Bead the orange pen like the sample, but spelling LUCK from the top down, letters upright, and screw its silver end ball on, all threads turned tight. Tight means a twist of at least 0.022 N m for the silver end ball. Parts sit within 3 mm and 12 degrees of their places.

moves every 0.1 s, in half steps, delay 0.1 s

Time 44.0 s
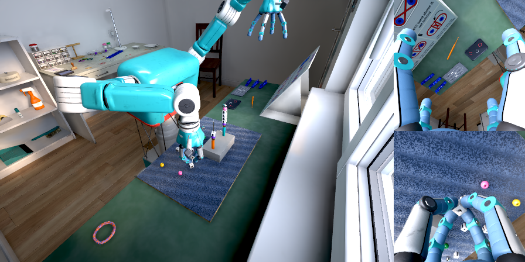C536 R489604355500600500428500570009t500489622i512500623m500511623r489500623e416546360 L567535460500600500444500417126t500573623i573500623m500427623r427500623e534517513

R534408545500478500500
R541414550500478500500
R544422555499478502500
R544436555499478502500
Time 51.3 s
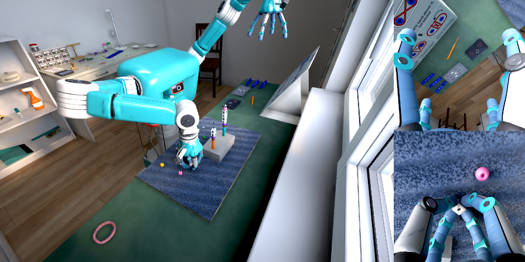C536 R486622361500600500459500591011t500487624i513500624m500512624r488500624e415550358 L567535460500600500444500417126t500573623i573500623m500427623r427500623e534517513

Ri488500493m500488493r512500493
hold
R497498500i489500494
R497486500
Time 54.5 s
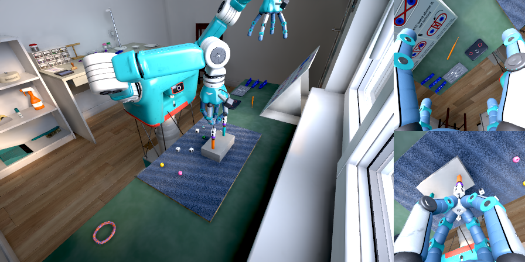C536 R507586376500600500407500538009t500488623i512500623m500511623r489500623e435539366 L567535460500600500444500417126t500573623i573500623m500427623r427500623e534517513

R499518502
R499506502
R497500500
hold
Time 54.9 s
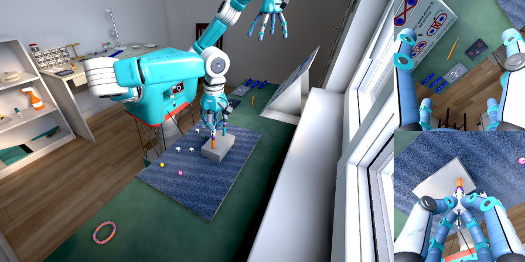C536 R507590376500600500407500538009t500488623i512500623m500511623r489500623e435540366 L567535460500600500444500417126t500573623i573500623m500427623r427500623e534517513

hold
Rt500506497i492500496m500491496r509500496
Rt500502499i497500499m500497499r503500499
R499498502t500499500i501500500m500501500r499500500
Rt500498500i502500500m500502500r498500500
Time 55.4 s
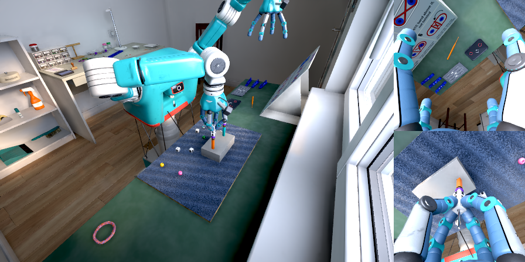C536 R507590376500600500407500538011t500488623i512500623m500511623r488500623e435540365 L567535460500600500444500417126t500573623i573500623m500427623r427500623e534517513

Rt500497500i503500500m500503500r497500500
Rt500496500i504500500m500504500r496500500
Rt500488500i512500500m500512500r488500500
Rt500481500i519500500m500520500r480500500
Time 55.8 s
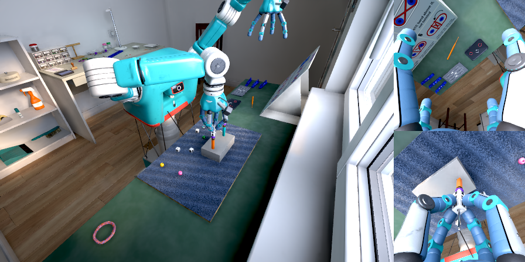C536 R507590376500600500407500538017t500484623i515500623m500514623r486500623e435540365 L567535460500600500444500417126t500573623i573500623m500427623r427500623e534517513

Rt500476500i525500500m500526500r474500500
Rt500474500i528500500m500528500r472500500
Rt500473500i529500500m500529500r471500500
Rt500473499i529500499m500529499r471500499
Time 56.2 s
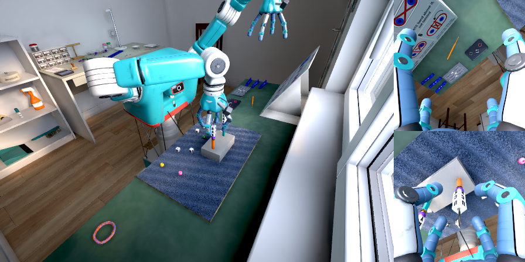C536 R507590376500600500407500538075t500455624i543500624m500543624r457500624e435540365 L567535460500600500444500417126t500573623i573500623m500427623r427500623e534517513

Rt500480499i522500499m500522499r478500499
Rt500488499
hold
Rt500499500
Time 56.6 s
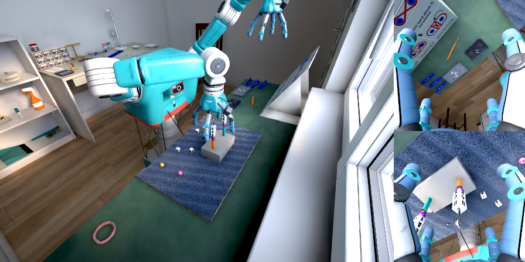C536 R507590376500600500407500538123t500431623i568500623m500568624r432500624e435540365 L567535460500600500444500417126t500573623i573500623m500427623r427500623e534517513

hold
hold
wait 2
R499494502
R499488502
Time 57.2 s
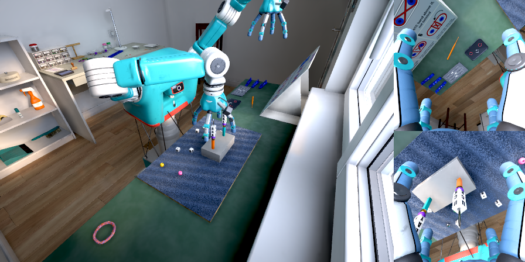C536 R507590376500600500407500538126t500430623i570500623m500569623r431500623e435540366 L567535460500600500444500417126t500573623i573500623m500427623r427500623e534517513

R499480502
R497460500498492499500
R499440502498482499500e502478514
R505420514500478500500e513470522
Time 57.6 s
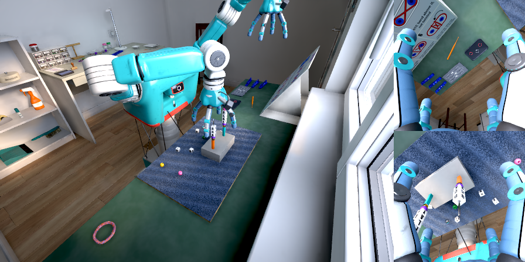C536 R507584375500600500406500534126t500430623i570500623m500569623r431500623e435539366 L567535460500600500444500417126t500573623i573500623m500427623r427500623e534517513

R514410528500478500500e526468529
R531428552500478500500
R546458576500478500500
R554488589500478500500
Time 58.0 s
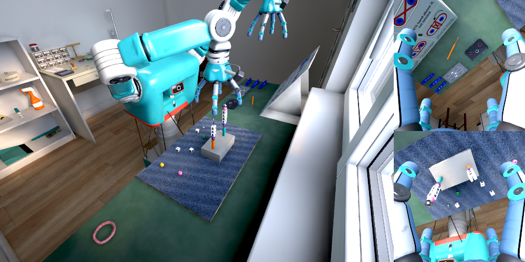C536 R512568384500600500402500518126t500430623i570500623m500569623r431500623e440532372 L567535460500600500444500417126t500573623i573500623m500427623r427500623e534517513

R554512589500478500500
R550534584500478500500
R548552577500480500500
R542570565500480500500e546522521
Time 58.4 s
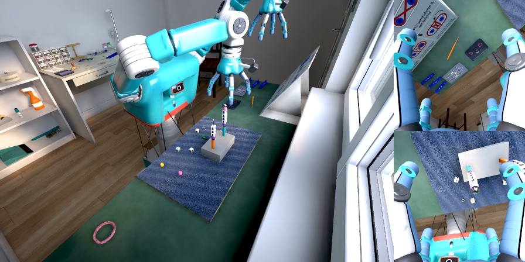C536 R524573403500600500400500501126t500430623i570500623m500569623r431500623e454532381 L567535460500600500444500417126t500573623i573500623m500427623r427500623e534517513

R533582554501478498500e539526514
R522592538501478498500
R515598523498478499500
R507594510500480500500
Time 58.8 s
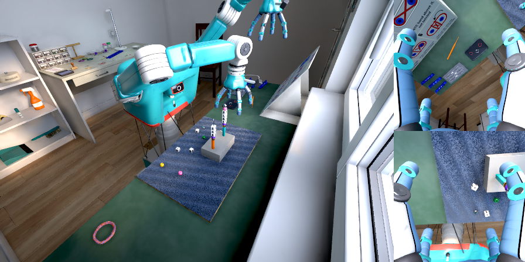C536 R531595414500600500402500482126t500430623i570500623m500569623r431500623e465540383 L567535460500600500444500417126t500573623i573500623m500427623r427500623e534517513

R499584502500480500500
R495566496500478500500
R496542495501480498500
R497520498501488498500
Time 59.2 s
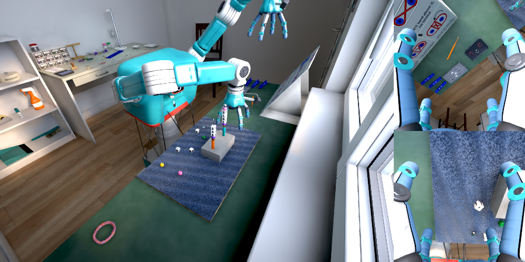C536 R531610414500600500405500468126t500430623i570500623m500569623r431500623e466547381 L567535460500600500444500417126t500573623i573500623m500427623r427500623e534517513

hold
hold
hold
R499516502
R500536503
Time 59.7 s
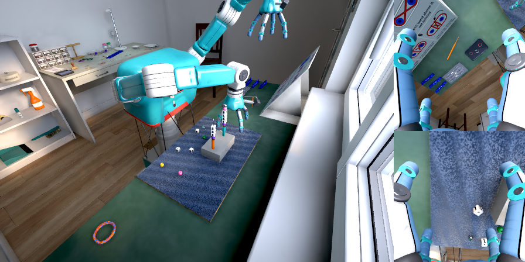C536 R531612413500600500406501465126t500430623i570500623m500569623r431500623e466549380 L567535460500600500444500417126t500573623i573500623m500427623r427500623e534517513

R500540503
R499534502
R499524502
R500514500
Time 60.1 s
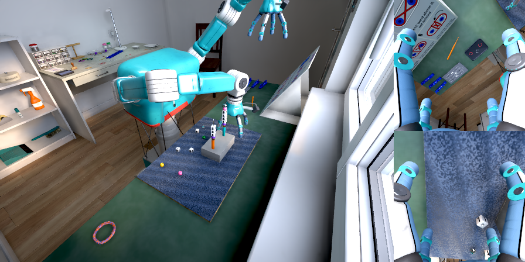C536 R531621414500600500406500465126t500430623i570500623m500569623r431500623e468553379 L567535460500600500444500417126t500573623i573500623m500427623r427500623e534517513

R502506501
R503500502
R506498505
R508496506
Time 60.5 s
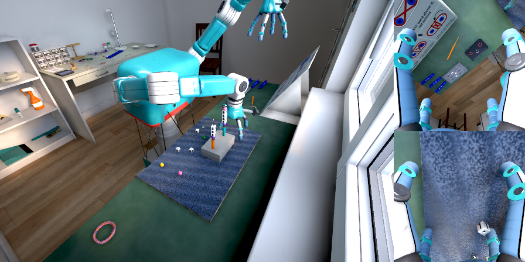C536 R532622414500600500406500465126t500430623i570500623m500569623r431500623e469554380 L567535460500600500444500417126t500573623i573500623m500427623r427500623e534517513

R510496507
R511496505
R511496505
R510496507
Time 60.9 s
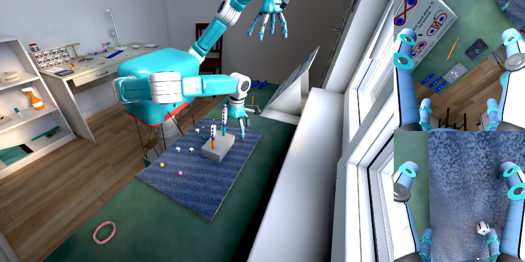C536 R534622415500600500406500465126t500430623i570500623m500569623r431500623e470554381 L567535460500600500444500417126t500573623i573500623m500427623r427500623e534517513

R504494505
R499492502
hold
hold
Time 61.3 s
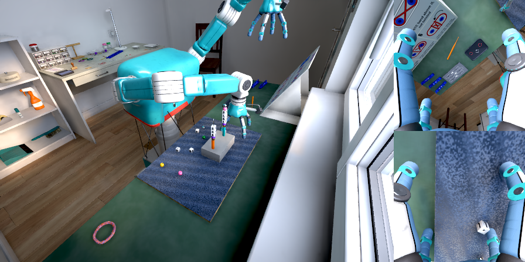C536 R535622416500600500406500465126t500430623i570500623m500569623r431500623e471554382 L567535460500600500444500417126t500573623i573500623m500427623r427500623e534517513

hold
R498492499t500510500i491500500m500492500r508500500
R497486500t500514500i488500500m500488500r512500500
R497478500t500512500i488500500m500489500r511500500
R497472500499498502500t500507500i489500500m500489500r511500500
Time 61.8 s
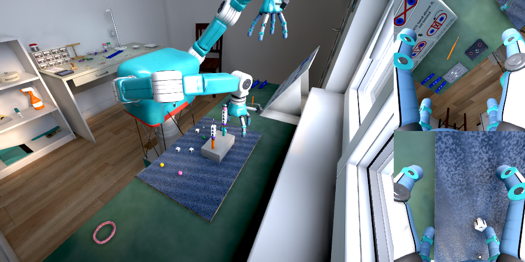C536 R535621416500600500406500465110t500439623i562500623m500562624r438500624e471554382 L567535460500600500444500417126t500573623i573500623m500427623r427500623e534517513

R493468500t500505500i488500500m500489500r511500500
R487466498498498499500t500504500i488500500m500489500r511500500e487476498
R479470495t500505500i488500500m500489500r511500500
R472476494500498500500t500507500i488500500m500489500r511500500
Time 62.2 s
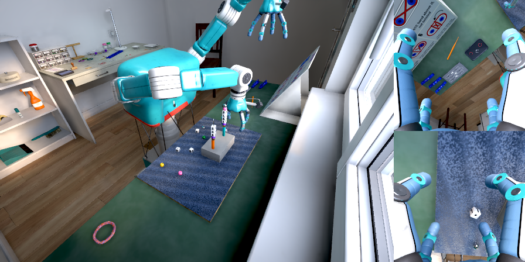C536 R534615415500600500407500464089t500447623i549500623m500549623r450500624e469550382 L567535460500600500444500417126t500573623i573500623m500427623r427500623e534517513

R467484491t500508500i488500500m500488500r511500500
R465490490500498500500t500509500i488500500m500488500r512500500
R467494491t500509500i488500500m500488500r512500500
R470498493500498500500t500512500i488500500m500487500r513500500
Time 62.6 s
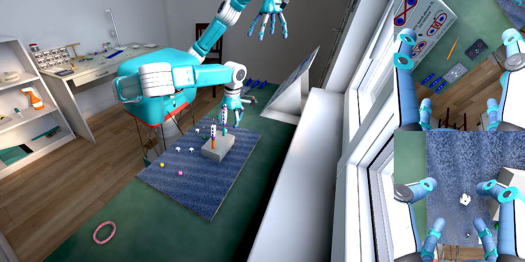C536 R526611413500600500407500463064t500457623i533500623m500535624r465500624e462547377 L567535460500600500444500417126t500573623i573500623m500427623r427500623e534518513

R478500493500498500500t500512500i488500500m500487500r513500500
R484500495500498500500t500512500i494500500m500494500r506500500
Rt500512500i494500500m500494500r507500500
R497498500t500506500i497500499m500496499r504500499
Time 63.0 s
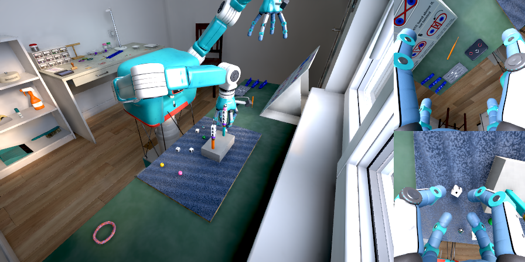C536 R522612411500600500408500461038t500472623i522500623m500523624r477500624e460547375 L567535460500600500444500417126t500573623i573500623m500427623r427500623e534518513

Rt500508496i484500493m500483493r517500493
Rt500504500i499500500m500498500r502500500
R499498502t500507497i492500496m500491496r509500496
R505502504500496500500t500513494i485500491m500485491r516500491
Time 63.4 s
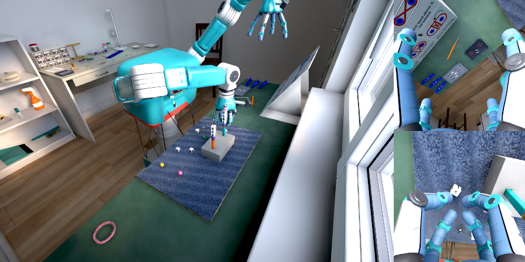C536 R522612411500600500408500461021t500480622i514500621m500514621r486500621e460547375 L567535460500600500444500417126t500573623i573500623m500427623r427500623e534518513

R510506507500492500500t500499501i502500501m500502501r498500501
R508508506t500496504i510500505m500510505r490500505
R502508504500498500500m500511505r488500505
R499508502
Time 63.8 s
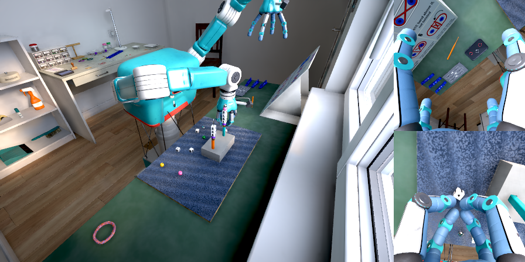C536 R524614412500600500409500458019t500482623i515500622m500515622r485500622e461548376 L567535460500600500444500417126t500573623i573500623m500427623r427500623e534518513

R499508502
R498508499
R498508499
R497508500
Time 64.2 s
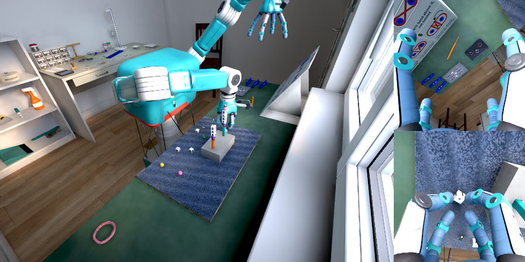C536 R523616412500600500409500458025t500481624i519500623m500519623r481500623e462549375 L567535460500600500444500417126t500573623i573500623m500427623r427500623e534518513

R499510502
R500520500
R500530500t500506499i496500500m500496500r504500500
R499524502i495500500m500495500r505500500
